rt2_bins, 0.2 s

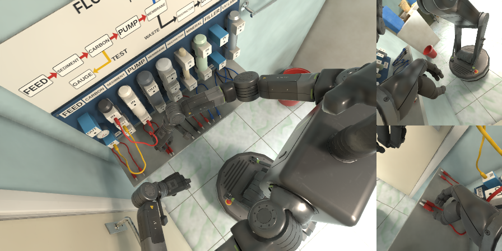R 483 193 45, 0 0 -100, 25 97 0, 21, tips 15 29 124, 24 64 125, 6 65 125, -10 40 66, -22 39 60. L 299 305 61, 0 -1 -100, 41 91 0, 20, tips 15 -29 124, 23 -65 125, 6 -64 125, -10 -40 66, -22 -39 60. Base. Camera 151 279 972, 31 -23 -92, -79 -61 -11

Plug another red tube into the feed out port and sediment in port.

0 126 128 128 128 128 128 199 128 128 128 128 128 128 128 128 128 128 128 128 128 128 128 128 128 128 128 128 128 200 128 128 128 128 128 128 128 128 128 128 128 128 128 128 128 128 128 128
